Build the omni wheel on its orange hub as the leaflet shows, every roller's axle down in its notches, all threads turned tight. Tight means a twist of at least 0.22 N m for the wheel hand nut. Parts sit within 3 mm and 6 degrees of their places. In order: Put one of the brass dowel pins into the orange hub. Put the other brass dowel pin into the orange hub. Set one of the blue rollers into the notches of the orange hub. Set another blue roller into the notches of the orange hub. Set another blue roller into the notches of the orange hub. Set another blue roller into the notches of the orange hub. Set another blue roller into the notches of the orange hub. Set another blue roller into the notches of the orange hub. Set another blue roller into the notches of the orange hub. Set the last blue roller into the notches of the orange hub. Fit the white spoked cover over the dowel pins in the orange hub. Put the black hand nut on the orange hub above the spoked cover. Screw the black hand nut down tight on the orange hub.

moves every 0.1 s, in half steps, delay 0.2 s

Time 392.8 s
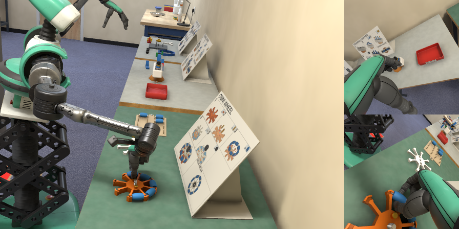C522 R487660501499600500475499597008t516531624i516562625m506545563r490543556l478542551e419604500 L430578728501600500406501466096t515512623i521394624m504394625r487393622l472396602e353590745

R505486502491500531500
R503492501
R500496500497498508500
hold
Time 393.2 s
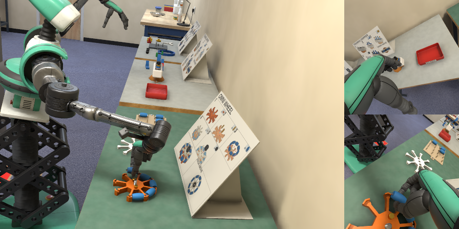C522 R488656502481598496475499597008t516531624i516562625m506545563r490543556l478542551e429602504 L430578728501600500406501466096t515512623i521394624m504394625r487393622l472396602e353590745

hold
hold
R501504502
R501506502
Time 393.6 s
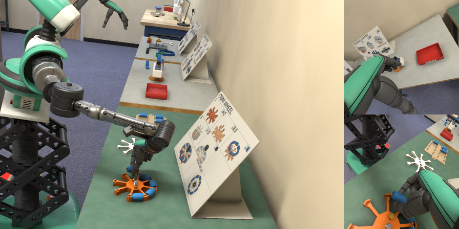C522 R488656501477597495475499597008t516531624i516562625m506545563r490543556l478542551e430602505 L430578728501600500406501466096t515512623i521394624m504394625r487393622l472396602e353590745

R500508500
R502508499
R502508499502500495500
R503508501502500490500
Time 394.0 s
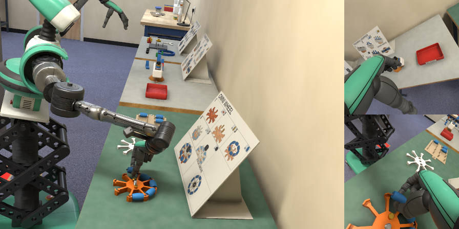C522 R488657502477597495475500597008t516531624i516562625m506545563r490543556l478542551e431602505 L430578728501600500406501466096t515512623i521394624m504394625r487393622l472396602e353590745

R497508499504500482500
R493508499507500474500
R492510497508500471500t500514496i501489497
R493508499506500477500
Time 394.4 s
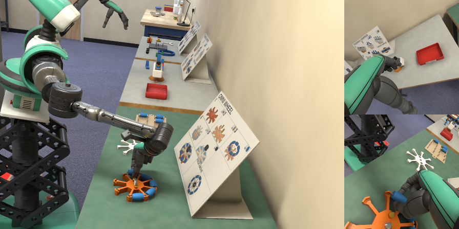C522 R488659502483599496474500597008t516531624i516562625m506545563r490543556l478542551e428603504 L430578728501600500406501466096t515512623i521394624m504394625r487393622l472396602e353590745

R495506498504500487500
hold
R500500500
hold
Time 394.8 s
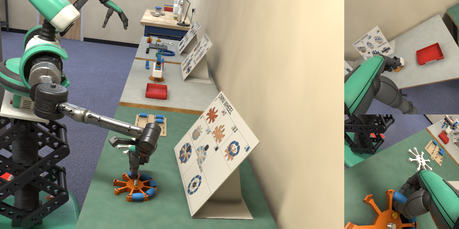C522 R487661502499600500474500597008t516531624i515563625m506545563r490543556l478542551e419603500 L430578728501600500406501466096t515512623i521394624m504394625r487393622l472396602e353590745

hold
R500502500t500506498i501494498
Rt500501500i500499500
Rt500499500i500501500
R500498500t500499500i500502500
R500480500t500498500i500502500
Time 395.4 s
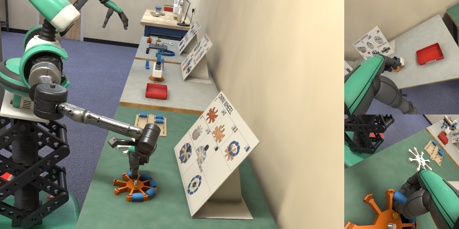C522 R488661502499600501474499597009t515531624i515564625m506545563r490543556l478542551e419603500 L430578728501600500406501466096t515512623i521394624m504394625r487393622l472396602e353590745

R500458504t500497500i500503500
R504440534500502500500t500496500m500500501r500499501l500500501
R509436572500506500500i500502500m500498504r500497503l500499503
R516454608500508500500m500498507r500498506l501497504
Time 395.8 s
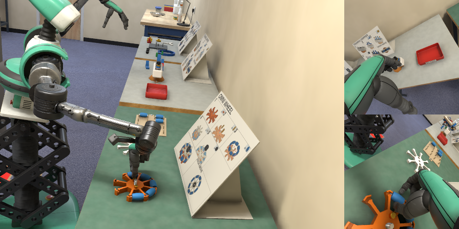C522 R488657502499600501474499597013t515528624i515566625m506545563r490543556l478542551e419603500 L430578728501600500406501466096t515512623i521394624m504394625r487393622l472396602e353590745

R520478631500508500500t500499500m500498505r500500505l500499504
R521496641500506500500m500498504r500500503l500500502
R520500644500508500500m500499503r500500502l500500502
R520500644502508499500m500500502r500500502
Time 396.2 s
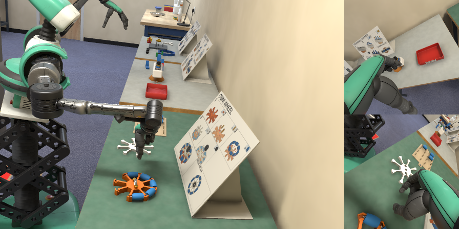C522 R491648521500600500479500598016t515525624i515569625m506543569r490541561l478539555e418603499 L430578728501600500406501466096t515512623i521394624m504394625r487393622l472396602e353590745

R521500646502508499500m500501502r500500502l501500502
R521500646503508501500r500500502
R520500644503508501500m500501502r500500502l500500502e559490529
R520500644502508499500e562484534
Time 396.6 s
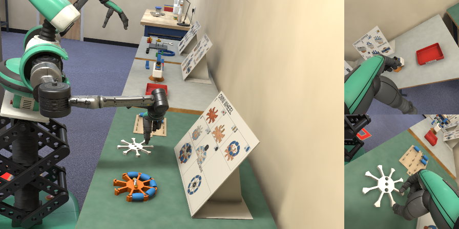C522 R495648549500600499484501599016t515525624i515569625m506542572r490541564l478539557e424602502 L430578728501600500406501466096t515512623i521394624m504394625r487393622l472396602e353590745

R520498644501508497500r500499501e566480543
R520502644502508499500m500501501l501500501
R523502645502508499500
R523502645500508500500
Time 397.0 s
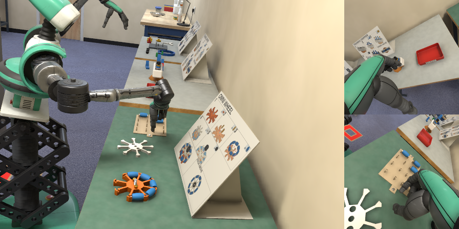C522 R499648578499600500489500599016t515525624i515569625m506543573r490541566l478539559e436599509 L430578728501600500406501466096t515512623i521394624m504394625r487393622l472396602e353590745

R521504641501508497500e568482578
R519514623501508497500
R515528598501508497500
R509540558
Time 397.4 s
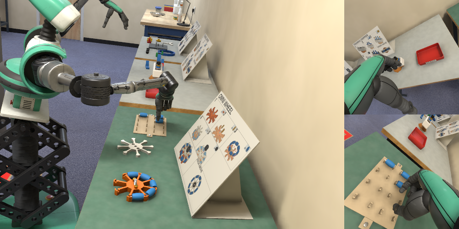C522 R503649607499600499494500600016t515525624i515569625m506544574r490540566l479539559e451596523 L430578728501600500406501466096t515512623i521394624m504394625r487393622l472396602e353590745

R505538524
R504526503
hold
hold
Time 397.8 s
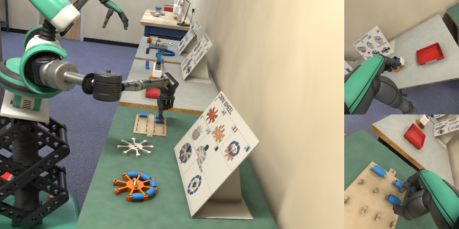C522 R505655620500600499497501600016t515525624i515569625m506544574r490540566l479539559e457597532 L430578728501600500406501466096t515512623i521394624m504394625r487393622l472396602e353590745

hold
hold
R498516496t500505500i500496500
R498530496500502500500
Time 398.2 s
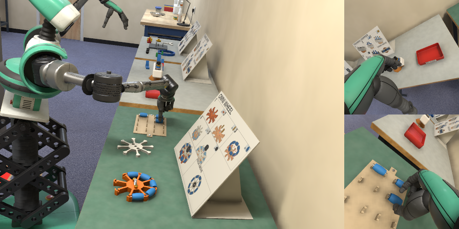C522 R505656620500600500497500600016t515525624i515569625m506544574r490540566l479539559e457597532 L430578728501600500406501466096t515512623i521394624m504394625r487393622l472396602e353590745

R498526496i500496500
Rt500504500i500496500
Ri500495500
Rt500499500i500499500
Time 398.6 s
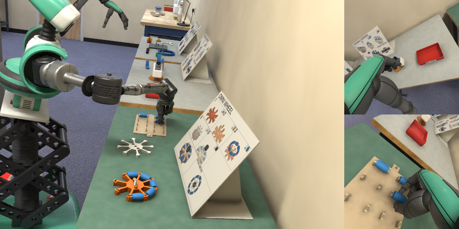C522 R505660620500600500498500600010t515530624i515565625m506544574r490540566l479539559e457599531 L430578728501600500406501466096t515512623i521394624m504394625r487393622l472396602e353590745

Rt500505498i501494498m500500499r500500499l500500499
R500498500t501511497i502490497m500500497r500500497l500500497
R500482500t501514496i502487496
R498464496501502502500m500500497r500500497l501500497e494482492
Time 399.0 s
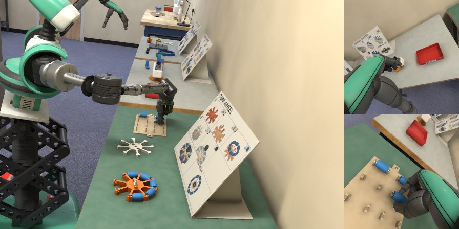C522 R505660620500600500498500600008t515530624i516563625m506544573r490540565l479539559e457599531 L430578728501600500406501466096t515512623i521394624m504394625r487393622l472396602e353590745

R493444472501518502500t501514496i502486496m500500497r500500497
R487438442500536504500m500500497r500500497l500500498
R480452402501554506500m500500497r500500497l500500498
R474476377501560506500m500500497r500500497l500500498
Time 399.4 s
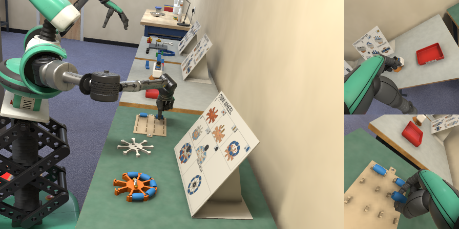C522 R505653617499600500506500600007t515531624i516563625m507544569r491540561l479540555e455596529 L430578728501600500406501466096t515512623i521394624m504394625r487393622l472396602e353590745

R471494362502564508500
R470498363502564508500m500500497r499501498l500501498
R471500362502564508500
R471500362503564505500
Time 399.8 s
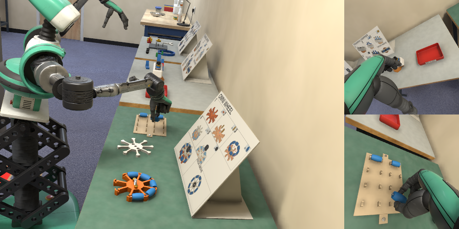C522 R499648592495600503546499589007t515531624i516563625m507544566r491540558l479540553e437598510 L430578728501600500406501466096t515512623i521394624m504394625r487393622l472396602e353590745

R471500360503564505500m500501498r500501499l500501499e372546459
R471500360504564507500e377550472
R471500360505564506500e381546486
R471500360504564504500t502514496r500502499e386534495
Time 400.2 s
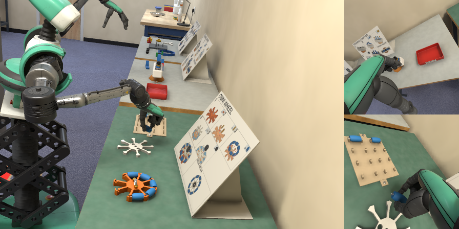C522 R493648565494599509580499560008t515531624i516563625m507545563r490541557l478541551e412606497 L430578728501600500406501466096t515512623i521394624m504394625r487393622l472396602e353590745

R470500359504564503500e393530504
R470502359504566503500e405528512
R470500359505566502500e419520516
R470502359505564502500e428510516
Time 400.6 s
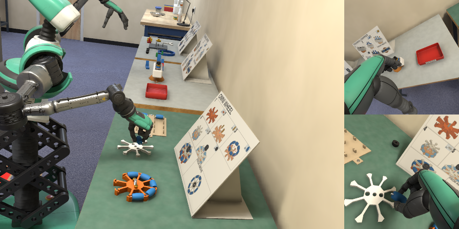C522 R487648538498599515598499520008t515531624i516563625m507545563r490543556l478541551e389614496 L430578728501600500406501466096t515512623i521394624m504394625r487393622l472396602e353590745

R470500359505564502500e439510517
R470504363504564500500e453508517
R474514381504558500500e462508514
R479524405504550498500
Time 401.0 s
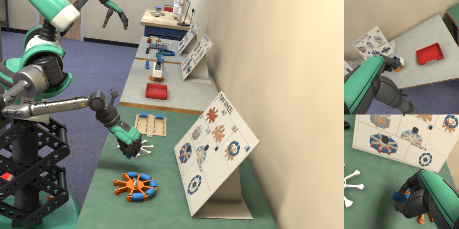C522 R482648510505598520597500475008t515531624i516563625m507545563r490543556l478541551e373618499 L430578728501600500406501466096t515512623i521394624m504394625r487393622l472396602e353590745

R488532444502530499500
R495532476
R501522497498502501500
hold
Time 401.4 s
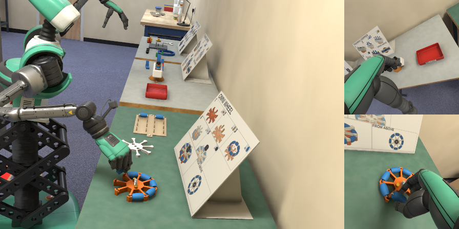C522 R478653494512597520586500449008t515531624i516563625m507545563r490543556l478541551e367619502 L430578728501600500406501466096t515512623i521394624m504394625r487393622l472396602e353590745

hold
hold
R498504501500504500500
R498510501501506502500
R497512499
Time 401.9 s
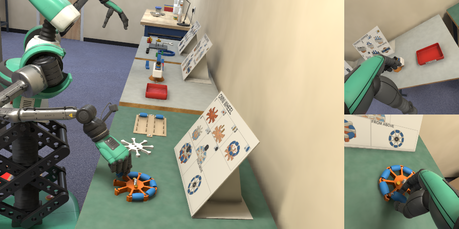C522 R478655494511597519585500448008t515531624i516563625m507545563r490543556l478541551e367619502 L430578728501600500406501466096t515512623i521394624m504394625r487393622l472396602e353590745

R499510498499502503500
R498510496496502502500
R497510499491500504500
R499510503484500508500t503513496
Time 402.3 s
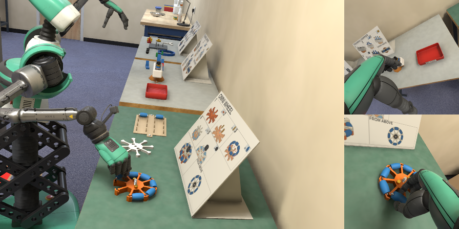C522 R478657494511598519584501446008t515531624i516563625m507545563r490543556l478541551e367619502 L430578728501600500406501466096t515512623i521394624m504394625r487393622l472396602e353590745

R503510505478500513500e523488488
R505510506476500514500
R504510504479500513500
R502508504488500508500
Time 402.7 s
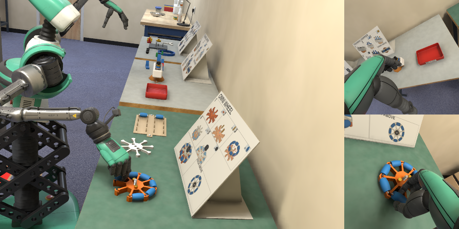C522 R478659494506599510584500445008t516531624i516563625m507545563r490543556l478541551e369617501 L430578728501600500406501466096t515512623i521394624m504394625r487393622l472396602e353590745

R499504503495500503500
hold
R500500500
hold
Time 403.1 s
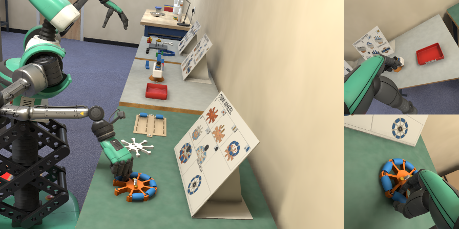C522 R478661494500600500584500445008t516531624i516562625m507545563r490543556l478541551e372615499 L430578728501600500406501466096t515512623i521394624m504394625r487393622l472396602e353590745

R500500500t501507498i500493498
R500502500t500501500i500499500
Rt500499500i500501500
Rt500499500i500502500
R500492500t500498500i500502500
R500472500t500497500i500502500
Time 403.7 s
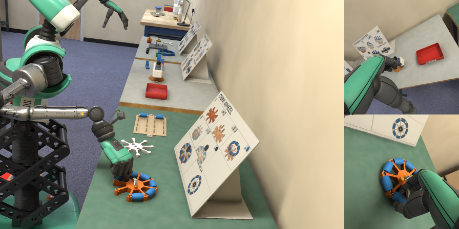C522 R478661494500600500584500445010t516530624i516564626m507545563r490543556l478541551e372615499 L430578728501600500406501466096t515512623i521394624m504394625r487393622l472396602e353590745

R501452515500490500500t500496500i500503500
R502436544500474500500i500503500m500499505r500498503l501498502e502496499
R504442579500458500500m500498507r500498506l500498505e506502499
R506464611500448500500t499499500i499501500m500498508r500498506l500498505e510502497
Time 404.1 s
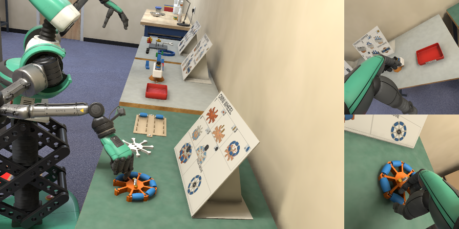C522 R478656495500600500585500447014t516527624i516566626m507545563r490543556l478541551e372614499 L430578728501600500406501466096t515512623i521394624m504394625r487393622l472396602e353590745

R508486628501442502500m500500506r500500502l500500502e521498494
R508498637501440502500r500500502l501500502e527498491
R508498637502440499500r500500502e540496491
R506502638502440499500m499500502r500499503e548496489
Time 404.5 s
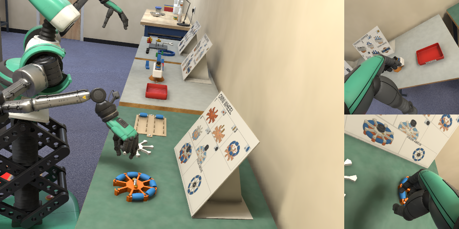C522 R479648515500600499597500477016t515525624i515569626m507543571r490540562l478539556e374614499 L430578728501600500406501466096t515512623i521394624m504394625r487393622l472396602e353590745

R507498635502440499500r500500502l500500502e561490488
R507502635501440502500m500500501r500500502e576484487
R508500637501440502500l500500502e589480489
R508500637502440499500e597478498
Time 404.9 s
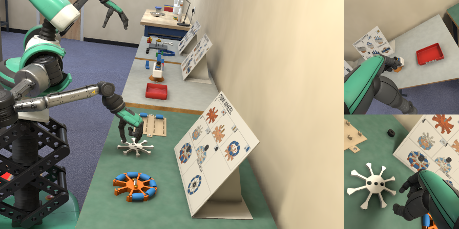C522 R481648542500600499598500519016t515525624i515569626m506543574r490540564l479539558e383613496 L430578728501600500406501466096t515512623i521394624m504394625r487393622l472396602e353590745

R508500637502440499500e608474506
R508500637503440501500
R508500637503440501500
R508500637503440501500
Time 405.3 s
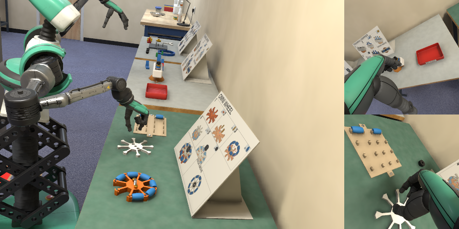C522 R482648569500600499582501557016t515525624i515569626m507543574r490540566l479539560e403608496 L430578728501600500406501466096t515512623i521394624m504394625r487393622l472396602e353590745

R510500636502440499500
R510498636502442499500
R508500637502442499500e619464586
R508500637502440499500
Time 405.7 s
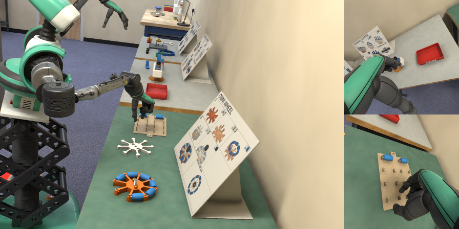C522 R483648597499600499552501585016t515525624i515569626m507543574r490540566l479539560e428601504 L430578728501600500406501466096t515512623i521394624m504394625r487393622l472396602e353590745

R510510623502444499500
R507522604503450501500
R505532569504464500500
R504534534504482498500
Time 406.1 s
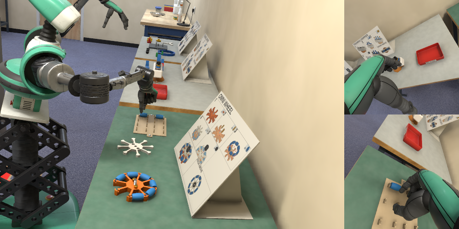C522 R485649623500600499514501599016t515525624i515569626m507543574r490540566l479539560e450595523 L430578728501600500406501466096t515512623i521394624m504394625r487393622l472396602e354590745

R502528508
R500516500
R502504499500500500500
hold
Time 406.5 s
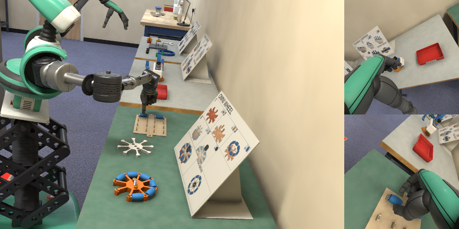C522 R485655632500600500498500600016t515525624i515569626m507543574r490540566l479539560e457597531 L430578728501600500406501466096t515512623i521394624m504394625r487393622l472396602e354590745

R500498500
R499502498t500503500i500496500
R501514497t500505500i500494500
R501528497i500493500
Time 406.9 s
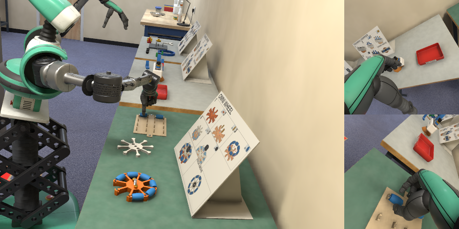C522 R486656632500600500497500600016t515525624i515569626m507543574r490540566l479539560e457598532 L430578728501600500406501466096t515512623i521394624m504394625r487393622l472396602e353590745

R502524499t500504500i501493500
Rt500504500i501493500
Rt500503499i501494498
R499498498t501508497i502490496m500500498r500500498l500500498
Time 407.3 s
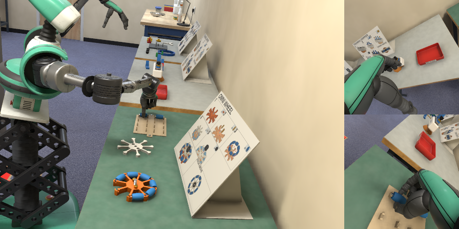C522 R486660632500600500497500600009t515529624i515563626m507543574r490540566l479539560e457599532 L430578728501600500406501466096t515512623i521394624m504394625r487393622l472396602e353590745

R499484498t501514495i502485494m500500497r500500497l501500497e497488499
R499466494500502500500t501514496m500500497e494484492
R498444474501510502500i502485495m500500497r500500497l501501497e479476472
R495442445500520504500m500500497r500500497
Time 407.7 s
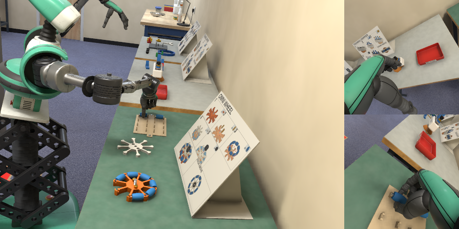C522 R486659632500600500497500600008t515530624i516561626m507543572r490540564l479539558e457599532 L430578728501600500406501466096t515512623i521394624m504394625r487393622l472396602e353590745

R496448408502528504500m500500497l500500498
R492478381500532504500m500500497r500500497l500500498
R492494368501532506500
R491500366501532506500m500500497r500501497l500501498
